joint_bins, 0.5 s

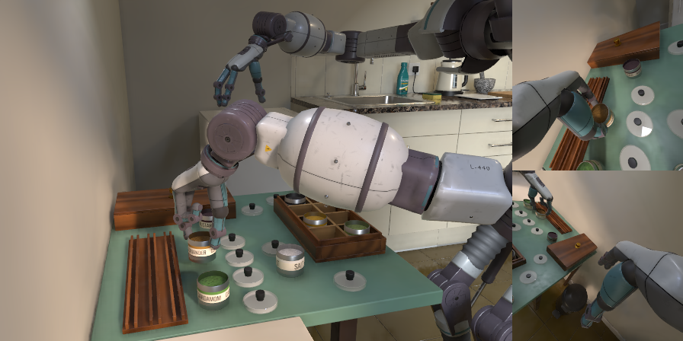R joints 83 81 -49 115 80 -62 14, 660 -417 1052, 1 0 -100, 94 34 1, 119, tips 21 -14 152, 30 130 154, 6 130 155. L joints 79 30 -47 80 64 -67 -18, 865 108 854, 1 0 -100, -64 76 0, 29, tips 21 -23 153, 22 -92 155, 9 -53 85. Torso joints 442. Base. Camera 940 857 1196, -23 -93 -28, -97 25 -1

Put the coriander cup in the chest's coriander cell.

128 128 128 128 128 128 128 255 128 128 128 128 128 128 128 128 128 118 138 127 186 118 113 167 31 128 128 128 128 129 127 128 128 125 128 128 128 128
